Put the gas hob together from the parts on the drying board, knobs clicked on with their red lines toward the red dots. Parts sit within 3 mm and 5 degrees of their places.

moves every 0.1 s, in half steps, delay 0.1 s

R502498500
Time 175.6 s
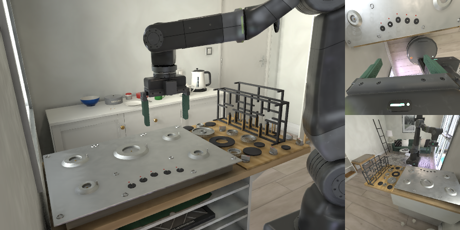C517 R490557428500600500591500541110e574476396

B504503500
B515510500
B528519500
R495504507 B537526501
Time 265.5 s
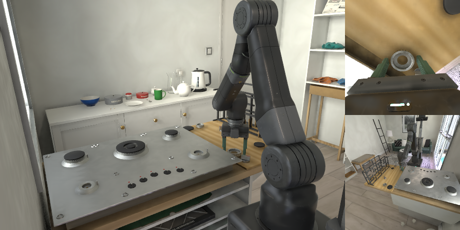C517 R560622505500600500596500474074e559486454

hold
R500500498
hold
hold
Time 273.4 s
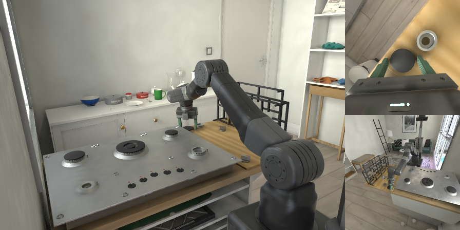C517 R514623589507597525596500473076e532532492

R502498498500500500475
hold
hold
hold
hold
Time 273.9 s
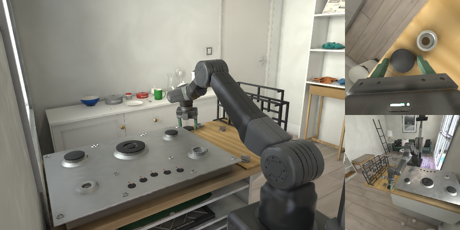C517 R514623589507597525596500473070e532532492

hold
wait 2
R500470498
R499440496
R502414486
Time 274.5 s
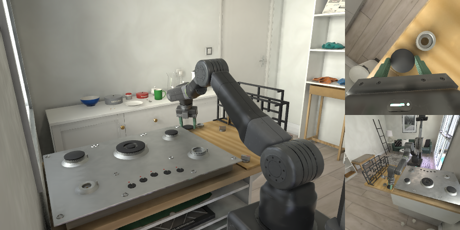C517 R514619589507597525596500473063e532531491

R503408469
R503426441
R505454412
R505476398
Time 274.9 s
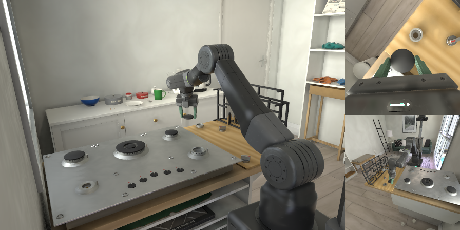C517 R515603580507597525596500473063e535518483

R506490394
R506498394
R506498392
R506498392
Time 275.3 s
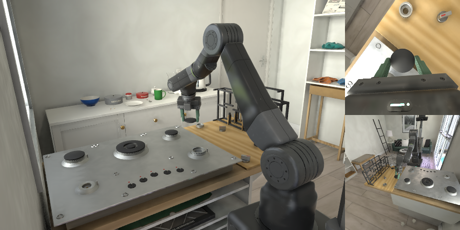C517 R516601557507596526596500473063e538501467

R506498394
R506498394
R506498394
R506498394
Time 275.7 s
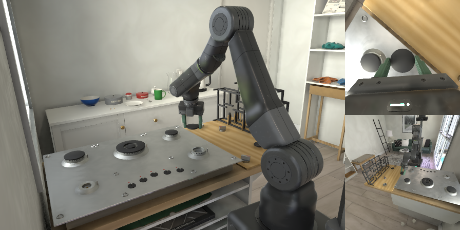C517 R517601533507596525596500473063e541490452

R506498394
R506498392
R506498394
R506498396
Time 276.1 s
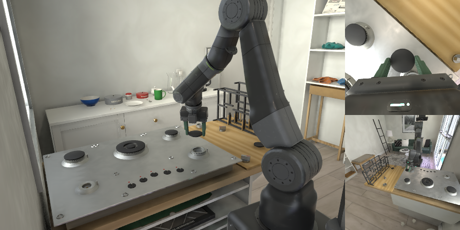C517 R518601510507596525596500473063e545483438

R506500404
R504514431
R502524461
R502520486
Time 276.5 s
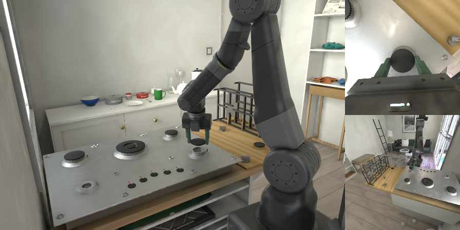C517 R519603493507596526596500473063e550479427

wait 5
R502498500
hold
hold
R502508500
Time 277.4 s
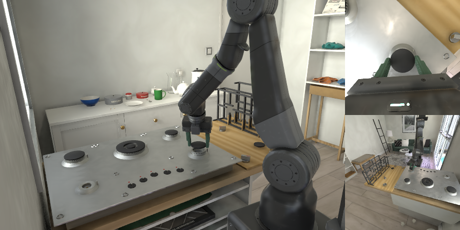C517 R519605491507597525596500473063e549479427

R502518500
R500522500
R500518500
hold
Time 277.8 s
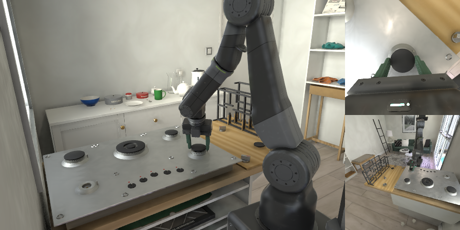C517 R519609491507597525596500473063e546480429

R502500498
hold
hold
R502500500500500500511
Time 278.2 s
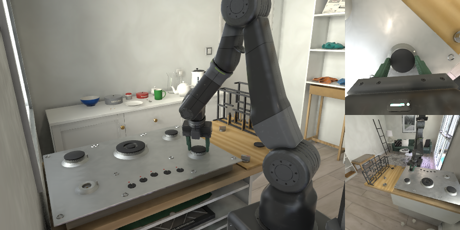C517 R519610491507597525596500473063e545480430

hold
hold
hold
R500494500500500500484
R500472502
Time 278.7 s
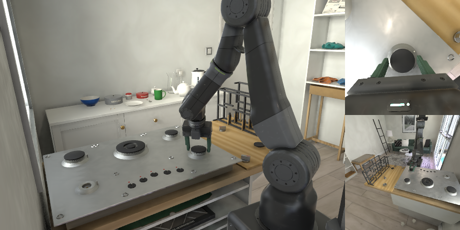C517 R519610491507597525596500473074e545480430

R502454512
R507464545500494500500
R512484581500488500500
R513498601500486500500
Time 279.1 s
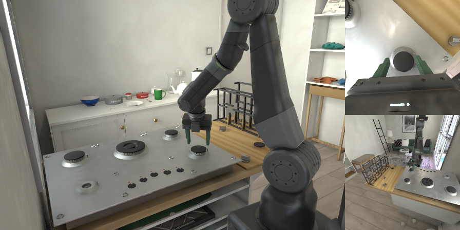C517 R520603496506597525597500475058e549479429

R514500603500484500500
R514500603502484500500
R513498601502486500500
R513498601502486500500
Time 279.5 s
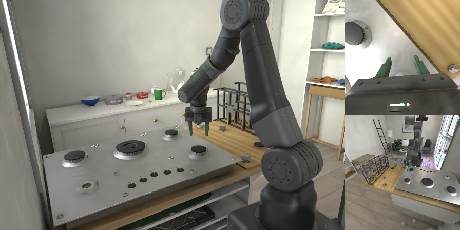C517 R522603518503597525599500487058e547484442

R513498601502486500500
R513498601500486500500
R513498601500484500500
R513500601502484500500
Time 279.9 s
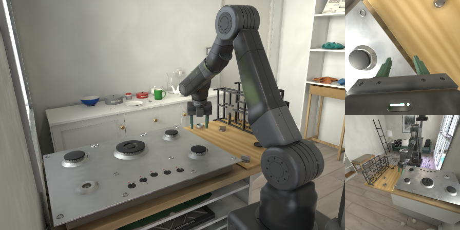C517 R525603541501597525600500497058e545491456

R513498599502486500500
R513498599502486500500
R513498599500486502500
R513498599500486500500
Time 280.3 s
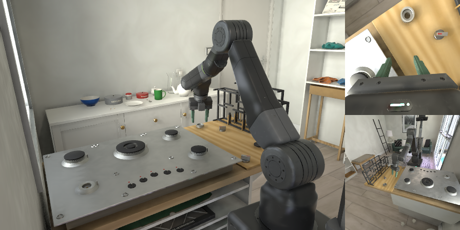C517 R528603564498597526600500509058e545500470

R513498601502484500500
R511500597502484500500
R511504589502488500500
R509516561502492502500
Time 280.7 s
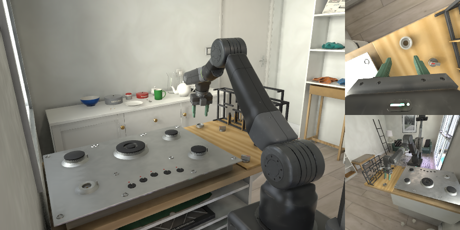C517 R530603586495597525598500521058e546515485

R505526532
R501516510502498500500
hold
R500498498
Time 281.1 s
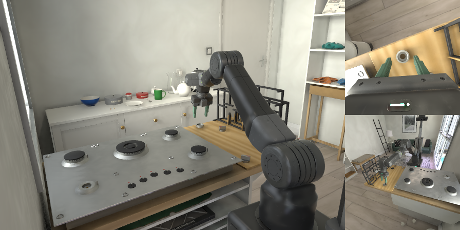C517 R531608596494597525597500525058e546524493

hold
R500502498
R500516498
R500532498
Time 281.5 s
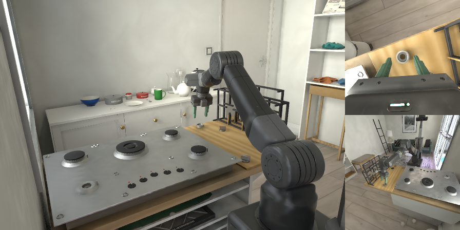C517 R531608596494597525597500525058e546525493

R500544498
R500546498
R500540498
R502532498
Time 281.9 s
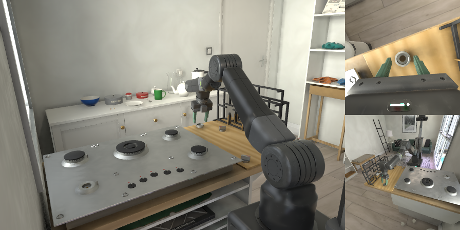C517 R531617596494597525597500525058e545528495

R502518498
hold
hold
R500496498500500500475
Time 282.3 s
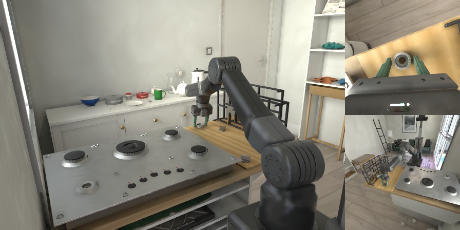C517 R531622596494597525597500525058e545530496

hold
hold
hold
hold
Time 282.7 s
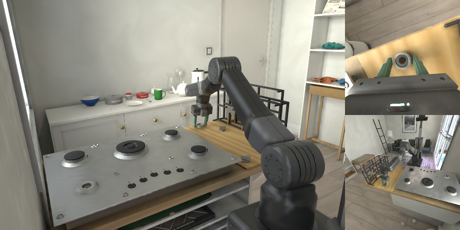C517 R531622596494597525597500525045e545530496

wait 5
R499498496
hold
hold
hold
R500470498
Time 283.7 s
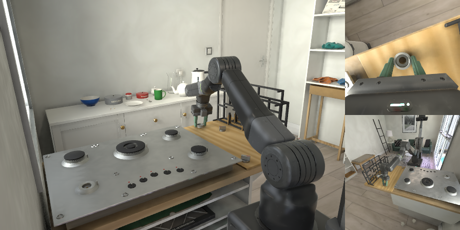C517 R531622596494597525597500525045e545530495

R499440496
R492416485500498500500
R481412468500496500500
R463434445500492500500
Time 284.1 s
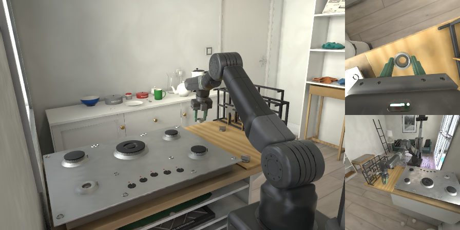C517 R531611595493597525597500525045e545524492

R446464423498490500500
R438486414498488500500
R438494410500488500500
R440498410500488500500
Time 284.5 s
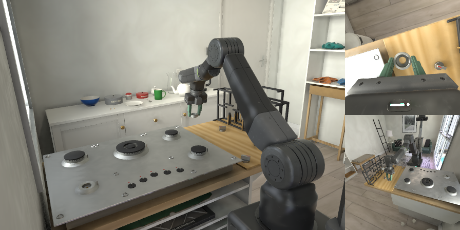C517 R520601580492597524595500532045e542511481

R440498410500488500500
R440498410500486500500
R440498410498486500500
R440498410498488500500
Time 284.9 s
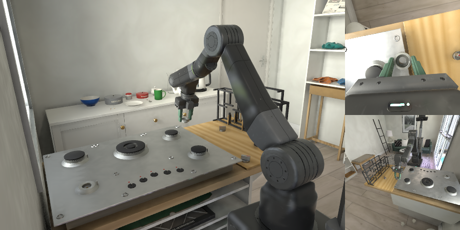C517 R507601560490596524591500541045e538501468

R440498412500488500500
R440498412500488500500
R440498410498488502500
R440498410498488502500
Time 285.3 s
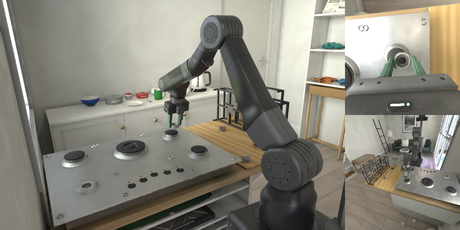C517 R495601543488597523587499549045e534495456

R440498412500486500500
R440498412500486500500
R440498412500488500500
R442498412500488500500
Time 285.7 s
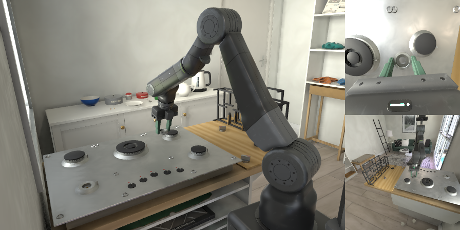C517 R481601523485597521582500557045e531491446

R442498412498488500500
R440500410498488500500
R440500410500486502500
R440498412500486502500
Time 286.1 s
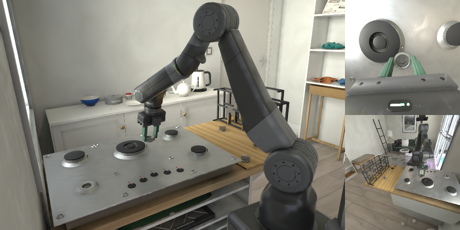C517 R466601501484597519576500565045e527489436

R442496412500488500500
R442498412498488500500
R442498412498488500500
R442498412500488502500
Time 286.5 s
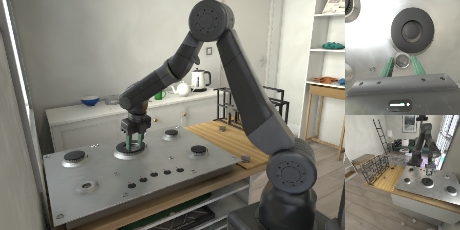C517 R453601482482597518569500572045e523489427

R442498412500486502500
R442498412498486500500
R442498412498488500500
R442498412500488500500
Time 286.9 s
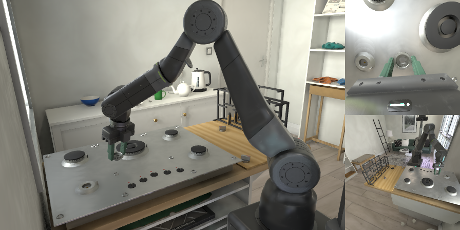C517 R439601462480597516562500579045e518490419

R442498412500488502500
R442502414500488502500
R448508421498488500500
R466520447498492500500
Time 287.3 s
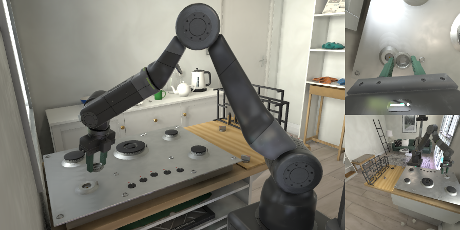C517 R426602443478597514554500584045e512493411

R484532476500496500500
R497522492
R502508498
hold
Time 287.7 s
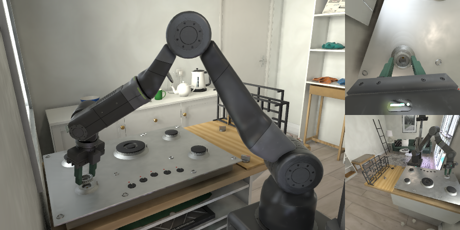C517 R421607435478597513551500586045e507497408

hold
hold
R502498502
R503498504
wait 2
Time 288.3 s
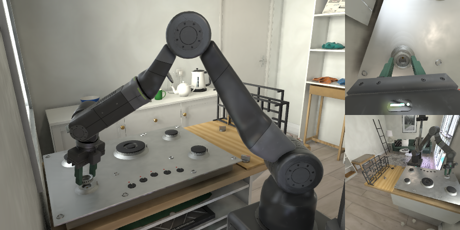C517 R421607435478597513551500586045e507497408

hold
R502506500
R502516500
R502520500500500502500
R504518499
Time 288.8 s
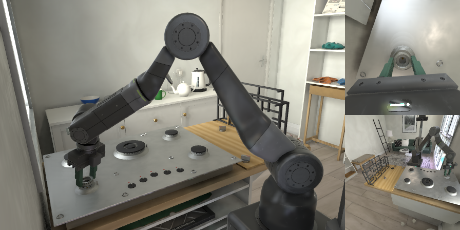C517 R421609435478597513551500586045e506498408

R504510499
hold
hold
R502498500500500500511
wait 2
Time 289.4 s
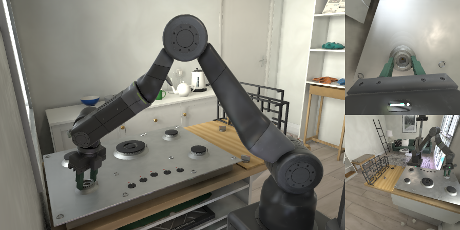C517 R421612435477597513551500586045e505498408

hold
R502494502500500500506
R505470503
R515450506
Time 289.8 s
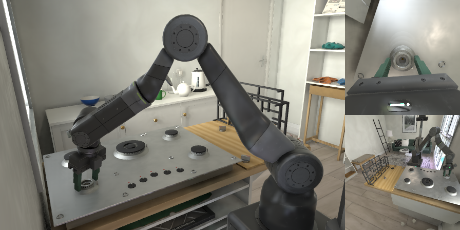C517 R421611435478597513551500586062e505498408

R548460521498500498500
R581482540
R595494550497500496500
R599498550
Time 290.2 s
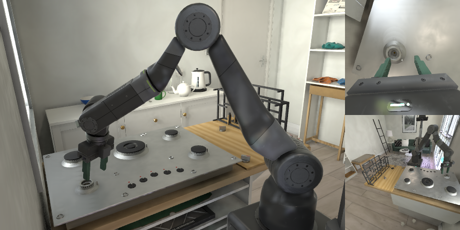C517 R428604439478597512551500586062e514492411

R599500550497500496500
R599498550497500496500
R599498550499500496500
R598498548499500494500
